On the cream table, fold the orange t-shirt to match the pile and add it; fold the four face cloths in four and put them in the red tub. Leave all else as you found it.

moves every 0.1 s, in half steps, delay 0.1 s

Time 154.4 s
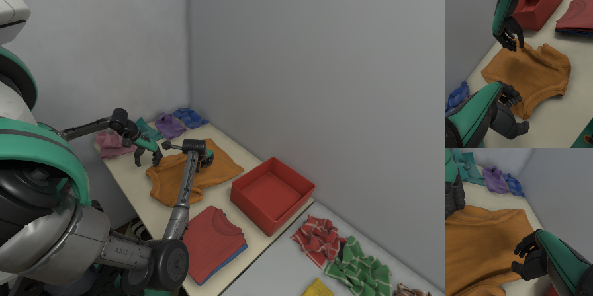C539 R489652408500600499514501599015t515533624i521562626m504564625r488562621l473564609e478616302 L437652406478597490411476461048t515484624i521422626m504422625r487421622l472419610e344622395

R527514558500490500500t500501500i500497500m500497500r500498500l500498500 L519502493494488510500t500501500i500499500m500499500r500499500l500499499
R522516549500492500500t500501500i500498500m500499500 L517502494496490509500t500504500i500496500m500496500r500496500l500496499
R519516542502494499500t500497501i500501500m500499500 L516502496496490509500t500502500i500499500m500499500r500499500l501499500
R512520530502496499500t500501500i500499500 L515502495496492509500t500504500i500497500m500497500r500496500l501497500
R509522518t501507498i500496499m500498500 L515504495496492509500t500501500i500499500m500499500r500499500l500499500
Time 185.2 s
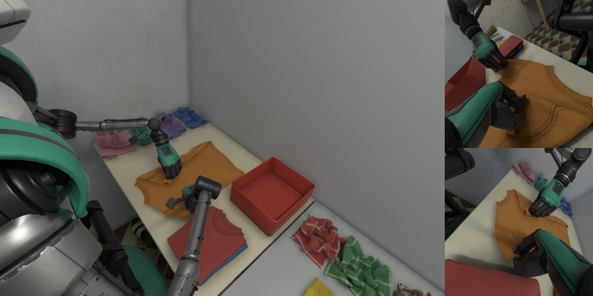C539 R485664364506599491448511585000t516543622i520558624m504558624r487555622l472557609e484609267 L456667405500600500440500580006t515464624i521443625m504443626r487442622l473440609e363615413

L525500470
L522500473
L519500475
L514500479
L512500483
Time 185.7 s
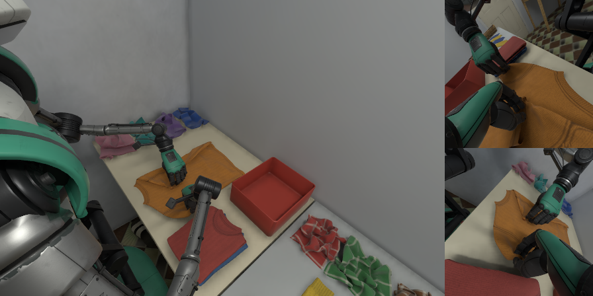C539 R485664364506599491448511585000t516543622i520558624m504558624r487555622l472557609e484609267 L462667398500600500440500580006t515464624i521443625m504443626r487442622l473440609e368617410

L510500488
L507498492t500502500i500498500m500498500r500498500l500498500
L501486497500498500500
L496470504500496500500i500498500m500498500r500498500l500498500
L491450509500492500500t501504500i500496500m500496500r500496500l500496500
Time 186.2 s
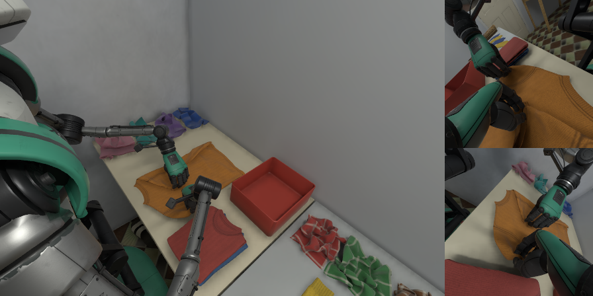C539 R485664364506599491448511585000t516543622i520558624m504558624r487555622l472557609e484609267 L464666395500600500439500579009t514465624i521441625m504441626r487440622l473439609e368617410

L491440509500490500500t501502500i500498500m500498500r500498500l500498500
L491444509500492500500t500505500i500495500m500495500r500495500l500495500
L495456507500494500500r500497500
L496474506t500503500
hold
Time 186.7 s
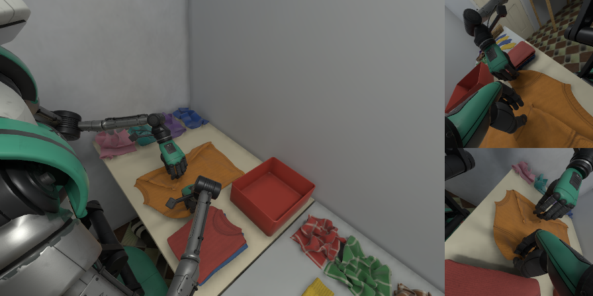C539 R485664364506599491448511585000t516543622i520558624m504558624r487555622l472557609e484609267 L462653398500600501434500575020t515471624i521436625m504436626r487435622l473433609e365615413

hold
hold
R498496501 L496496506
R497490504 L494492519500498500500t500501500i500499500m500499500r500499500l500499500
R496484506500498500500 L488486535500494500500
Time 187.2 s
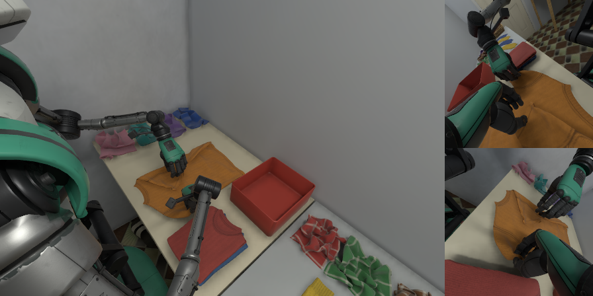C539 R484663364506599491448511585000t516543622i520558624m504558624r487555622l472557609e484609267 L461652399500600501434500575021t515471624i521435625m504435626r487435622l472432609e365614414

R496478509 L484480548498490501500i500499500m500499500r500498500l500499500
R492472511500496500500 L482478563498488501500t500501500i500499500r500499500
R489468514 L481476570500486500500t500502500i500499500m500499500r500499500l500499500
R487468515500496500500 L483478573500486500500i500499500r500499500
R488468517 L485482572500486500500i500499500m500498500l500498500
